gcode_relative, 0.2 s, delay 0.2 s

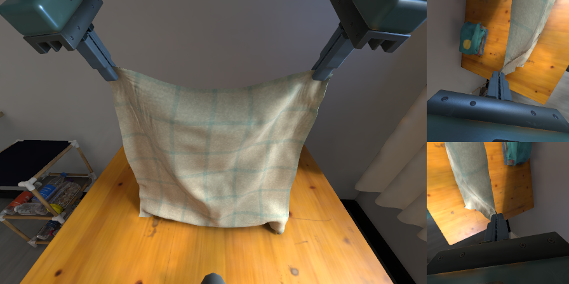R 419 -177 1147, 44 9 -90, 90 -6 43, 2. L 430 175 1143, 43 -11 -90, -90 1 -43, 2. Base. Head 0 36. Camera 117 0 1222, 81 0 -59, 0 -100 0

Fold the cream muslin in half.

T1 G91 G1 X20.9 Y-1.3 Z-16.4 A-1.0 B0.9 C-0.6 S2.7
T2 G91 G1 X20.1 Y-0.6 Z-16.8 A0.8 B0.8 C0.4 S2.9
